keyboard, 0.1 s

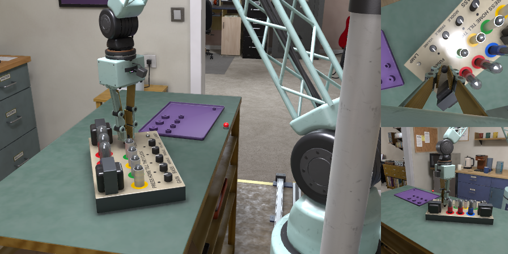R -206 500 1229, 0 100 0, -60 0 -80, 20. Base. Camera 595, 0 37 93, 100 1 0

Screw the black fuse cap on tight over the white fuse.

> z15
